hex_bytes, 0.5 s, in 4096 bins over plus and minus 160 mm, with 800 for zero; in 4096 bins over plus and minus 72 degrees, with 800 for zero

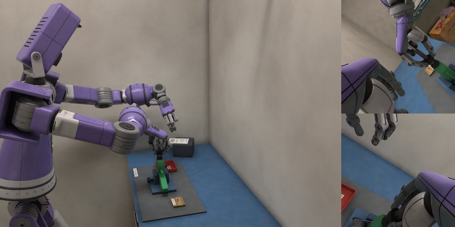R -76 595 1350, 0 100 2, 100 0 10, 20, tips 15 29 124, 24 63 125, 6 63 125, -10 42 57. L -13 536 1488, 35 91 -24, -8 28 96, 23, tips 15 -28 124, 23 -66 126, 7 -66 125, -10 -40 66. Base. Camera 771, -1 29 96, 100 4 0

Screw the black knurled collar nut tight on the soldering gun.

8028047F57FC7FFA04C877E970884381388C8257F687F8298017FD7FF800800800800800800C36800800800800800800800800800800800800800800800
